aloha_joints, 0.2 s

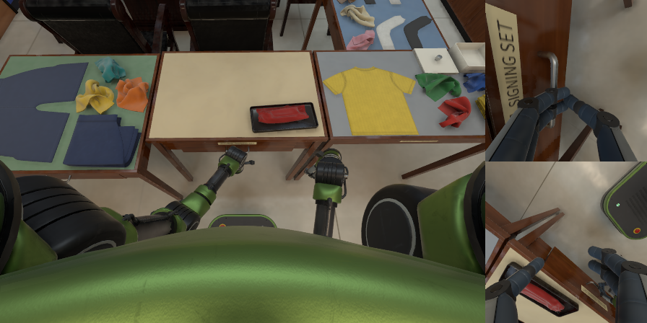R joints 11 -31 131 -20 -52 -143, 372 -301 882, 25 0 -97, -75 64 -20, 66, tips 0 -42 145, 12 41 147, -12 41 147. L joints -31 3 70 -1 -73 32, 490 28 676, 65 1 -76, -76 0 -65, 0, tips 0 5 145, 12 -3 146, -12 -3 146. Torso joints 659. Base. Head 0 69. Camera 87 -1 1638, 36 0 -93, 0 -100 0
[-0.547, 0.049, 1.225, -0.009, -1.268, 0.553, 0.00, 0.000, 0.005, 0.145, 0.012, -0.003, 0.146, -0.012, -0.003, 0.146, 0.193, -0.536, 2.291, -0.351, -0.907, -2.489, 0.52, 0.000, -0.042, 0.145, 0.012, 0.041, 0.147, -0.012, 0.041, 0.147, 0.659, 0.000, 0.000, 0.000, 0.000, 1.198]

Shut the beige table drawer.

[-0.539, 0.065, 1.205, -0.009, -1.263, 0.546, 0.00, 0.000, 0.004, 0.145, 0.012, -0.003, 0.145, -0.012, -0.002, 0.146, 0.193, -0.535, 2.290, -0.351, -0.908, -2.489, 0.52, 0.000, -0.043, 0.145, 0.012, 0.041, 0.147, -0.012, 0.041, 0.147, 0.659, 0.000, 0.000, 0.000, 0.001, 1.198]
